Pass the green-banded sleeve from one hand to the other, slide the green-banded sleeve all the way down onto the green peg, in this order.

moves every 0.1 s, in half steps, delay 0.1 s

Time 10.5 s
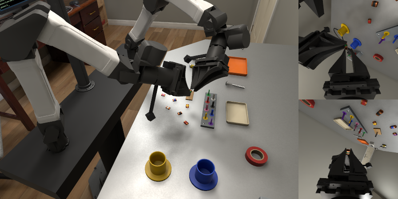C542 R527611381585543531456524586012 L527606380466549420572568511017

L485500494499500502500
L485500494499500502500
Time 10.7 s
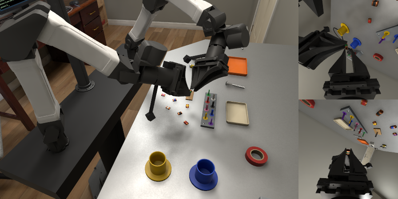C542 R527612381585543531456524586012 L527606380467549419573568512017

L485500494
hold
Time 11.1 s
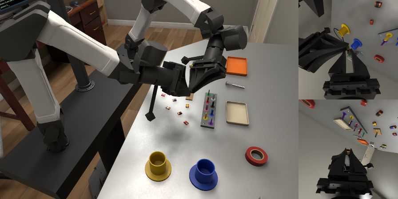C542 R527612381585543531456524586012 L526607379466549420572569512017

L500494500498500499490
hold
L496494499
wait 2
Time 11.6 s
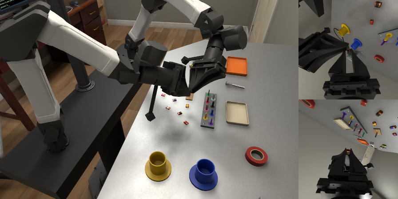C542 R527612381585543531456524586012 L526607379466549420572569511015

hold
hold
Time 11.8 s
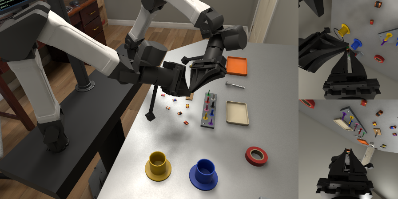C542 R527612381585543531456524586012 L526607379466549420572569512008

hold
L498494499498500499497
hold
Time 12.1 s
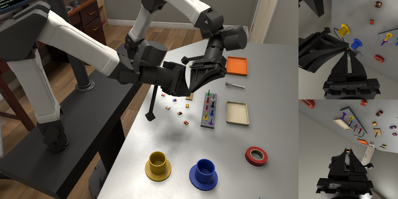C542 R527612381585543531456524586012 L525607379466549419572569511007

hold
R501494502501498498516
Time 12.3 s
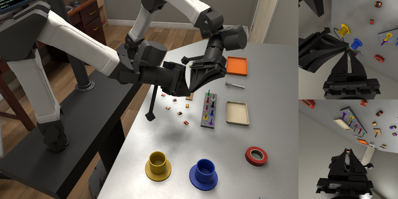C542 R527612381585543531456524586012 L525607379466549419572569511007

hold
hold
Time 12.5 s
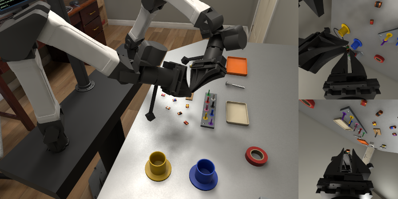C542 R527612381585543531456524586028 L525607379466549419572569511007

hold
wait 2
R494492498 L507494510501504496500
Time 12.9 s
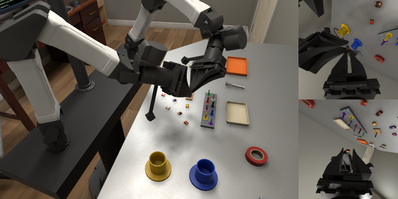C542 R527612381585543531456524586028 L525607379466549419572569511007

R487492494 L517492521503508490500
R478494490 L524496527507514483500
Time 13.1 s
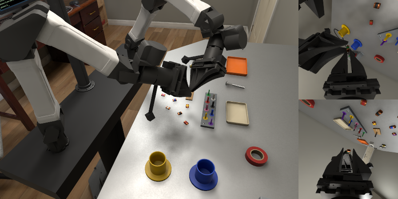C542 R525611380585542532455524586028 L527606382465551421575565510007

R473498486 L529506531511518476500
R467498483 L533516536514520473500
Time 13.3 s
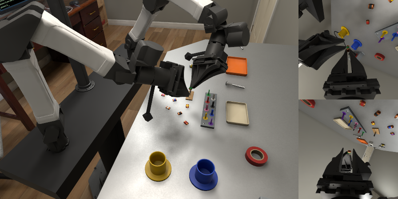C542 R523611379585542532455524586028 L529606384465556425580560507007

R467496483 L536522541514522473500
R471496484 L537524546514522473500
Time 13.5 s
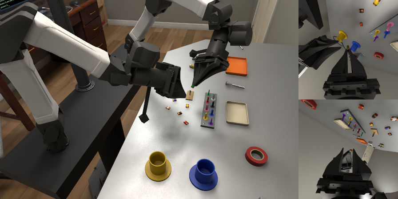C542 R520610377585542532456524586028 L533608388465563430586551504007

R477498487 L538524548514522473500
R480500490500500500500 L542526551514522473500
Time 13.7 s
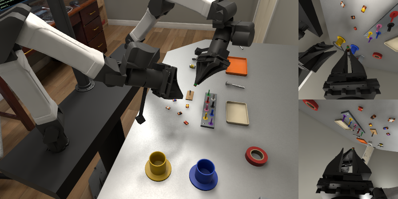C542 R517610376585542532456524586028 L537611394467570437591541498007

R485502494 L542530549514522473500
R491502495 L540532549516522471500
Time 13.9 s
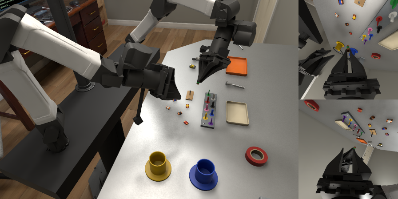C542 R516610376585542532456524586028 L541614399469576443594532492007

L539530546516522473500
L538532544514522473500
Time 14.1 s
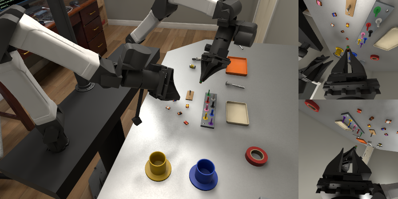C542 R516610375585542532456524586028 L545617404473582450596523486007

L536534541514522473500
L530536540514522473500
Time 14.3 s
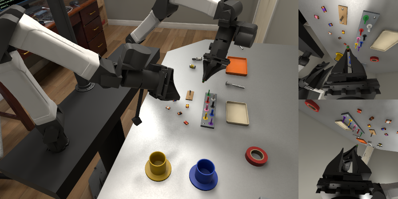C542 R516610375585542532456524586028 L548620407477587456597515480007

L526530534514522473500
L522522527511520474500
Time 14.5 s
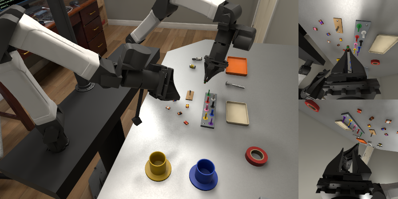C542 R516610375585542532456524586028 L550624410481591462596508473007

L521516520508516477500
L513514512505510483500
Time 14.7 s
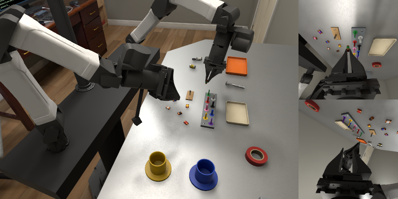C542 R516610375585542532456524586028 L552626412486593465595503468007

L507512506503506488500
L502506501502504494500
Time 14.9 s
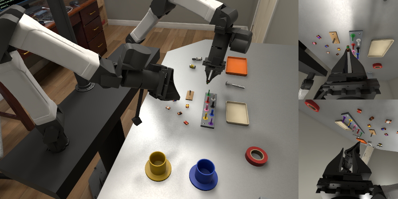C542 R516610375585542532456524586028 L552627413488593466594501467007

hold
hold
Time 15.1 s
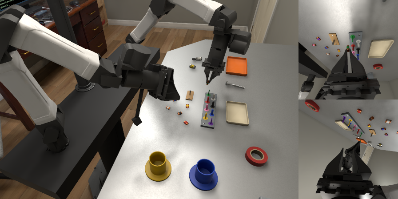C542 R516610375585542532456524586028 L552627413488594467594500466007

hold
L503502497497500495500
L505506495494498490500
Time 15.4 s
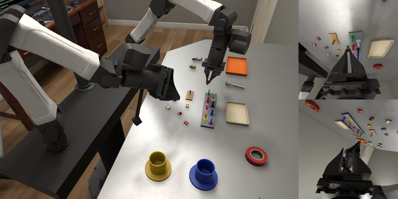C542 R516610375585542532456524586028 L553628413490593466594498467007

L510512494491494487500
L513512491492494485500
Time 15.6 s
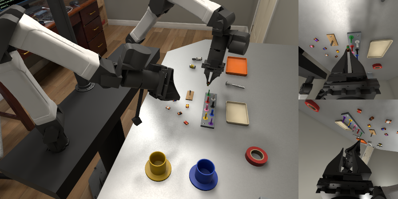C542 R516610375585542532456524586028 L554630412494593463595493469007

L509514490493496488500
L507512496
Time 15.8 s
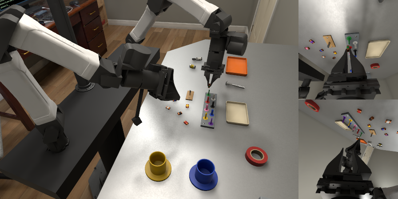C542 R516610375585542532456524586028 L555632411498592461595490470007

L502508499
L499502496
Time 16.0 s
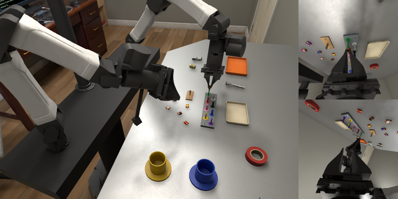C542 R516610375585542532456524586028 L555632411498592461595489470007

L502502501
hold
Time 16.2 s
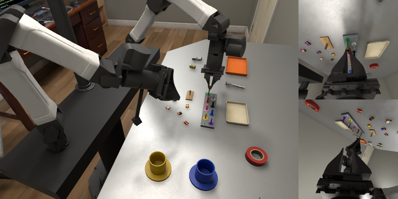C542 R516610375585542532456524586028 L555633411499592461595489471007

hold
L498500501500498500500
L498504506499498502500
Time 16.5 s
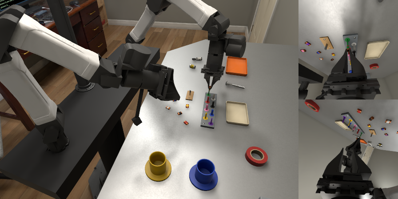C542 R516610375585542532456524586028 L555633411499592461595489471007

L497506503
L500504500
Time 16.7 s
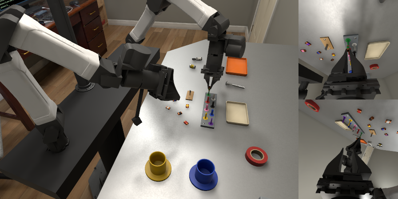C542 R516610375585542532456524586028 L555633412498592461595490471007

L500504500
L500508500
L502512501
L501516502
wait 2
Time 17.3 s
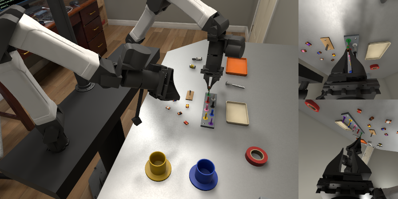C542 R516610375585542532456524586028 L555634412498592461595490471007

L500504500
L500494500
L503490503
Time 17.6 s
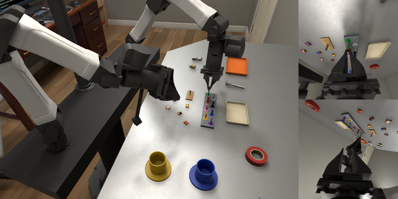C542 R516610375585542532456524586028 L554633412497592461595490471007

L506488500
hold
